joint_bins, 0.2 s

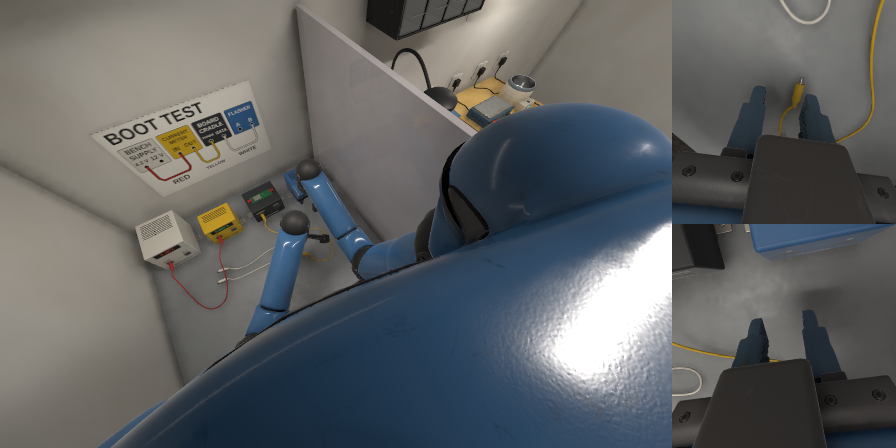R joints 0 11 99 0 -93 0, 562 -212 110, 29 1 -96, 0 -100 -1, 35. L joints -47 13 95 -8 -108 90, 394 -77 91, 10 10 -99, 71 -71 0, 35. Torso joints 733. Base. Camera 84 -35 839, 38 -26 -89, -56 -83 0

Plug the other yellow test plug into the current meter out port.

150 119 141 135 134 109 94 120 137 105 130 141 130 94 128 128 128 128
